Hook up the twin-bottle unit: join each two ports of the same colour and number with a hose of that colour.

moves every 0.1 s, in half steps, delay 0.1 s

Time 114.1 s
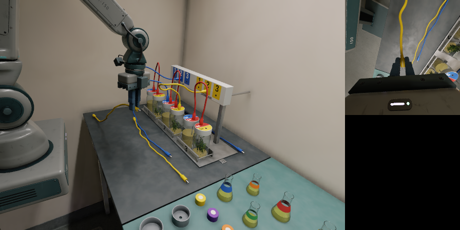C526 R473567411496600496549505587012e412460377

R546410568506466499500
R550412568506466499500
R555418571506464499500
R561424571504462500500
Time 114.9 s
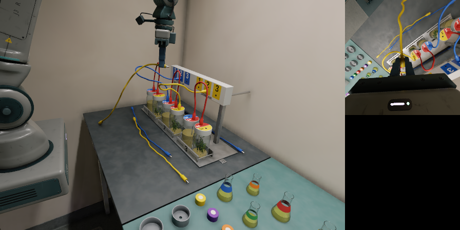C526 R497536439498600502497498600012e425467390

R586498567503454492500
R586522563501456492500
R579552555501458492500
R573576548501464492500
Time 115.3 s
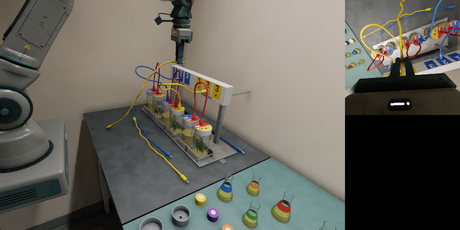C526 R514540452502600503466498594012e440478401

R560592539501472492500
R549598532501478492500
R536588523499486494500
R526574516500492496500
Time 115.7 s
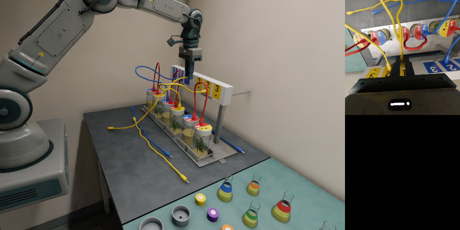C526 R524556459506600504451499587012e448485406

R517554513
R511538507500498500500
R506520503
hold
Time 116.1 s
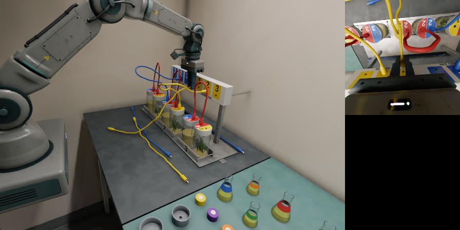C526 R527566461507600504449500586012e452491409

hold
hold
hold
R504500502
R510498505502500498500
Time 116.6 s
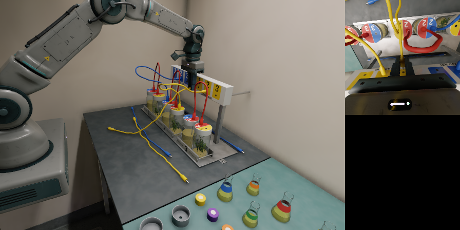C526 R527567461507600504449500586012e453492409

R515500507
R515498509
R517500509
R519500510500500498500
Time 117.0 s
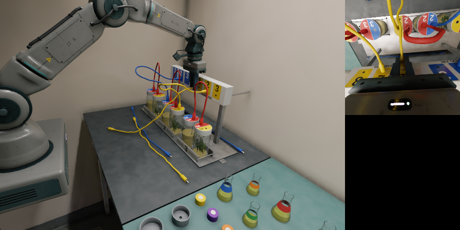C526 R530567463508600505449500586012e455495410

R519500510502500496500
R519502510
R517500511
hold
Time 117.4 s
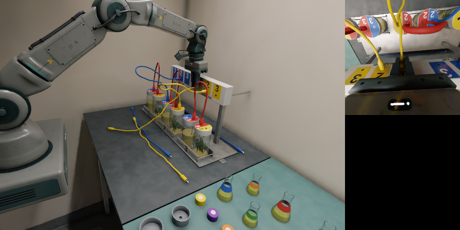C526 R532567464508600504449500586012e456497411

hold
hold
R521502512505498491500
R530502517507498489500
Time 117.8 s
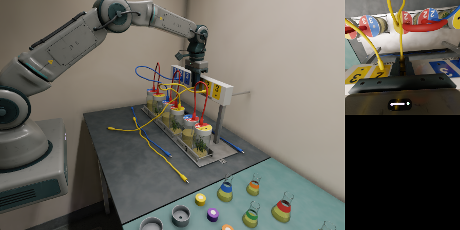C526 R532567464508600504449500586012e457498411

R530502517507500489500
R530502517
R530502517507500489500
hold
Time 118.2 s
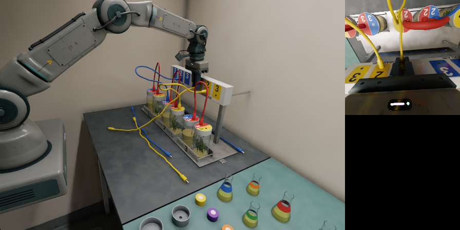C526 R533567464510599505449500586012e457498412

hold
R517502511502500498500
R506500503500500502500
R500500500498500504500
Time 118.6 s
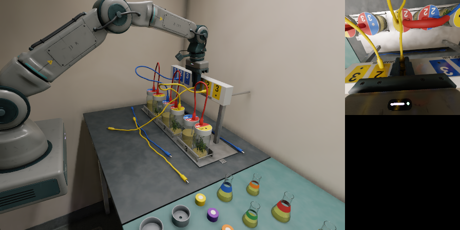C526 R533567464509599505449500586012e457498412

R496498498498500504500
R496498496
hold
hold
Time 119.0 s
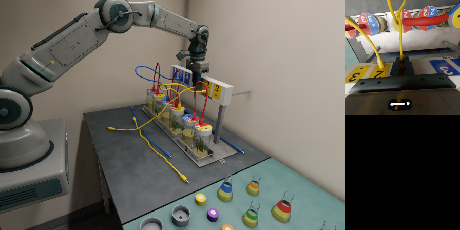C526 R533567464507600505449500586012e457498411

R498500498500500500510
R500500500500500500509
hold
R502500502
